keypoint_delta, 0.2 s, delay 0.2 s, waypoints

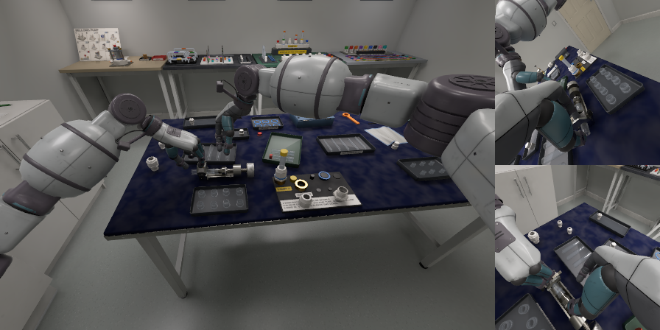R -87 401 567, -13 87 -47, -48 36 80, 26, tips 22 26 153, 22 91 155, 9 54 92. L -196 438 520, 7 98 18, -99 9 -6, 17, tips 21 -32 153, 23 -85 155, 9 -55 93. Base. Head -1 40. Camera 505, 0 65 76, 100 0 0

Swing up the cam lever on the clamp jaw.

R468511527519479477513483457t499503500i500496500m500500500 L499510500505499500496500500t500500499i500501500m500500500 B500500500 E499500
